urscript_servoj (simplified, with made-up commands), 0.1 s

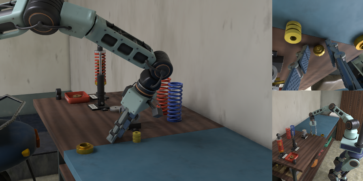R joints 40 72 39 61 -19 83 -138, 537 -118 25, -33 41 -85, -77 -64 0, 41. Torso joints 351. Base. Camera 173 -1177 441, 37 90 -24, 93 -37 1
servoj([0.6910, 1.2481, 0.6765, 1.0676, -0.3322, 1.4403, -2.4067])
rq_move(179)
set_torso([0.351])
set_base([0.000, 0.000, 0.0000])

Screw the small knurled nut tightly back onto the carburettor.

servoj([0.7126, 1.1144, 0.6630, 1.2877, -0.3823, 1.2333, -2.3393])
set_base([0.000, 0.000, -0.0001])
